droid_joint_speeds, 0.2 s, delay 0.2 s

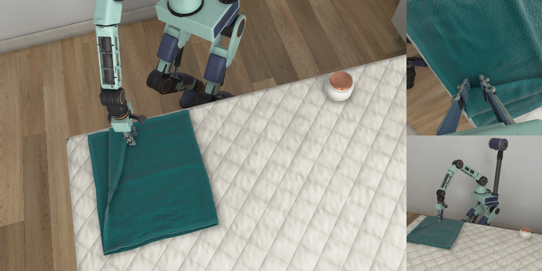R joints 7 55 18 92 -25 37 -96, 564 61 652, 0 1 -100, 87 50 1, 28. Torso joints 236. Camera 1014 790 2039, -37 -31 -88, -52 85 -8

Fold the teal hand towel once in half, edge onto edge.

[0.12, 0.07, 0.03, -0.16, -0.01, 0.10, -0.18, 0.80, 0.000]
